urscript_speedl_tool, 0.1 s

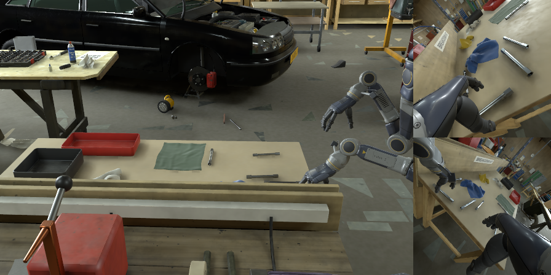R 568 715 1614, 0 100 0, -98 0 -20, 96, tips 15 -12 123, 21 106 124, 4 106 125, -13 107 122, -28 104 102. L 408 873 1338, 0 100 0, 100 0 0, 82, tips 15 0 124, 24 -96 126, 6 -98 126, -10 -40 66, -21 -39 60. Base. Camera 1744, 0 43 90, 100 1 0

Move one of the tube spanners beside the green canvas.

speedl(in_tool([0.000, 0.000, 0.000, 0.00, 0.00, 0.00]), a=5) # right
rq_move(0) # right
set_thumb([0.000, 0.000, 0.000]) # right
set_index([0.000, 0.000, 0.000]) # right
set_middle([0.000, 0.000, 0.000]) # right
set_ring([0.000, 0.000, 0.000]) # right
set_little([0.000, 0.000, 0.000]) # right
speedl(in_tool([0.000, -0.002, 0.014, -0.01, 0.00, -0.04]), a=5) # left
rq_move(89) # left
set_thumb([0.000, -0.055, -0.001]) # left
set_index([0.000, 0.041, -0.001]) # left
set_middle([0.000, 0.051, 0.000]) # left
set_ring([0.000, 0.000, 0.000]) # left
set_little([0.000, 0.000, 0.000]) # left
set_base([0.000, 0.000, 0.00])
